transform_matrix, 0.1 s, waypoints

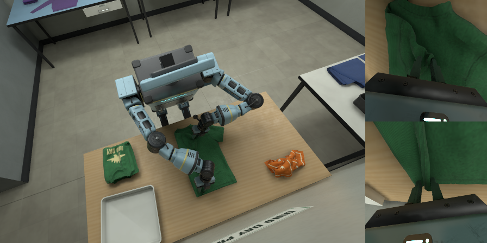R 659 -17 32, 30 -26 -92, 3 97 -26, 23. L 318 70 31, 1 -37 -93, 0 93 -37, 23. Base. Camera 777 -97 1131, -48 10 -87, 32 94 -7
right matrix: -0.952 0.031 0.304 0.659 -0.050 0.966 -0.255 -0.017 -0.302 -0.258 -0.918 0.032; gripper: 0.023
left matrix: -1.000 -0.002 0.005 0.318 -0.003 0.927 -0.374 0.070 -0.004 -0.374 -0.927 0.031; gripper: 0.023
base: 0.000 0.000 0.000

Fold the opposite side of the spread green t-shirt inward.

right matrix: -0.952 0.033 0.303 0.659 -0.044 0.969 -0.244 -0.014 -0.301 -0.246 -0.921 0.033; gripper: 0.042
left matrix: -1.000 -0.003 0.004 0.317 -0.004 0.930 -0.368 0.074 -0.002 -0.368 -0.930 0.033; gripper: 0.042
